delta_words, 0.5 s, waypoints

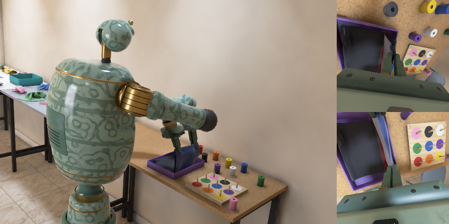R 100 641 1571, 37 93 -6, 70 -32 -64, 2. L 183 641 1665, 24 94 -22, 70 -33 -64, 8. Base. Camera 754, 2 28 96, 100 -8 0

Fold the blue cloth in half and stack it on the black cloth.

R left 30 down 24 away 27 tipnear 2 tipright 2 open 1 L left 29 down 23 away 28 tipnear 2 tipright 2 close 3 B500500500
